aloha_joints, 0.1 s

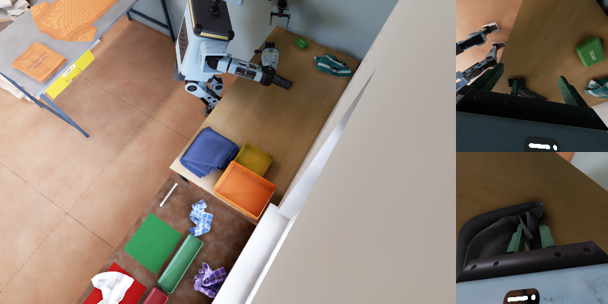R joints 100 28 -99 103 76 -67 84, 446 -51 23, 1 20 -98, 10 98 20, 28. L joints 112 30 -86 76 101 -87 -67, 574 149 180, -9 -23 -97, 93 -38 0, 110. Torso joints 437. Base. Camera -30 -1452 1725, 4 39 -92, 99 -17 -3
[1.953, 0.530, -1.504, 1.326, 1.766, -1.521, -1.165, 1.00, 1.744, 0.480, -1.727, 1.804, 1.334, -1.168, 1.458, 0.25, 0.437, 0.000, 0.000, 0.000]

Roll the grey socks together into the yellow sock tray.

[1.953, 0.530, -1.504, 1.326, 1.767, -1.521, -1.165, 1.00, 1.718, 0.536, -1.706, 1.835, 1.321, -1.100, 1.429, 0.22, 0.437, 0.000, 0.000, 0.000]
